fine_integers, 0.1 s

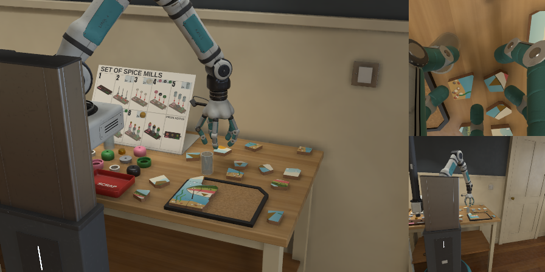R 396 -329 105, -1 0 -100, 46 -89 0, 72, tips 0 -44 146, 42 -14 146, 26 35 147, -26 36 146, -42 -14 146. Base. Camera -1044 -851 781, 85 34 -40, 37 -93 -1
39605,-32926,10478,30510,7385,-154,7224,0,-4439,14638,4208,-1384,14635,2584,3528,14661,-2593,3585,14644,-4176,-1392,14626,0,0,0

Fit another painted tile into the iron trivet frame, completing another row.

45645,-31815,8687,31270,2519,-53,7239,0,-4445,14635,4201,-1322,14612,2601,3535,14657,-2591,3600,14638,-4191,-1404,14624,0,13,4
